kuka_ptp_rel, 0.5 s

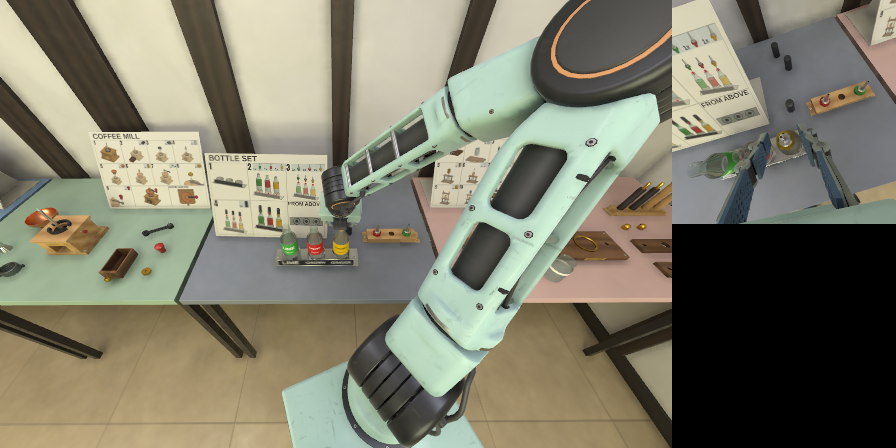R joints 73 30 75 140 85 -37 101, 457 -95 188, 46 -21 -86, -42 -91 0, 48. Torso joints 374. Base. Camera -6 106 729, 63 -25 -74, -37 -93 0

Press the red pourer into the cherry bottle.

PTP_REL {A1 3.57, A2 -1.29, A3 2.77, A4 -5.25, A5 9.71, A6 1.27, A7 -12.46}
